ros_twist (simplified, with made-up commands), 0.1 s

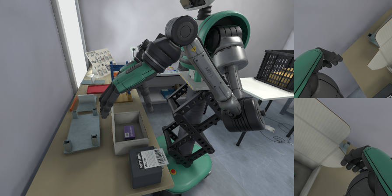R 413 109 221, 2 1 -100, 99 14 2, 66, tips 15 6 124, 21 87 125, 4 87 125, -12 88 122, -27 86 110. L 382 449 302, 0 0 -100, -100 0 0, 96, tips 15 12 123, 21 -106 124, 4 -106 125, -13 -107 122, -28 -104 102. Base. Camera 361 753 501, -7 -88 -47, -100 6 4

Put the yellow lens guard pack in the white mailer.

right_twist: {linear: {x: 0.064, y: -0.182, z: 0.126}, angular: {x: -0.02, y: 0.01, z: -0.04}}
right_gripper: {position: 0.066}
right_thumb: {thumb_x: 0.000, thumb_y: 0.000, thumb_z: 0.000}
right_index: {index_x: 0.000, index_y: 0.000, index_z: 0.000}
right_middle: {middle_x: 0.000, middle_y: 0.000, middle_z: 0.000}
right_ring: {ring_x: 0.000, ring_y: 0.000, ring_z: 0.000}
right_little: {little_x: 0.000, little_y: 0.000, little_z: 0.000}
left_twist: {linear: {x: 0.000, y: 0.000, z: 0.000}, angular: {x: 0.00, y: 0.00, z: 0.00}}
left_gripper: {position: 0.096}
left_thumb: {thumb_x: 0.000, thumb_y: 0.000, thumb_z: 0.000}
left_index: {index_x: 0.000, index_y: 0.000, index_z: 0.000}
left_middle: {middle_x: 0.000, middle_y: 0.000, middle_z: 0.000}
left_ring: {ring_x: 0.000, ring_y: 0.000, ring_z: 0.000}
left_little: {little_x: 0.000, little_y: 0.000, little_z: 0.000}
cmd_vel: {linear: {x: 0.000, y: 0.000}, angular: {z: 0.00}}
